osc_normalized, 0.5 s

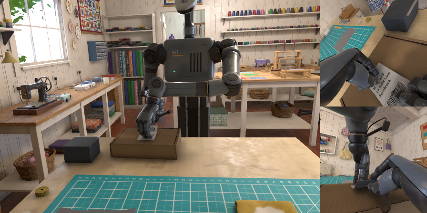R 466 -142 90, 87 27 -42, 50 -47 73, 0, tips 17 39 123, 24 50 125, 6 44 69, -13 42 61. L 541 -126 85, -13 5 -99, -93 33 14, 3, tips 16 -37 124, 24 -56 125, 6 -57 125, -13 -57 121. Base. Camera 1529 218 470, -93 -26 -24, -26 97 -4

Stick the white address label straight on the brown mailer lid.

[0.000, 0.000, 0.000, 0.000, 0.000, 0.000, 1.00, 0.000, 0.000, 0.000, 0.000, 0.000, 0.000, 0.000, 0.000, 0.000, 0.000, 0.000, 0.000, -0.001, 0.000, -0.023, 0.000, 0.000, 0.000, 0.92, 0.000, 0.000, 0.000, 0.000, 0.000, 0.000, 0.000, 0.000, 0.000, 0.000, 0.000, 0.000, 0.000, 0.000, 0.000]
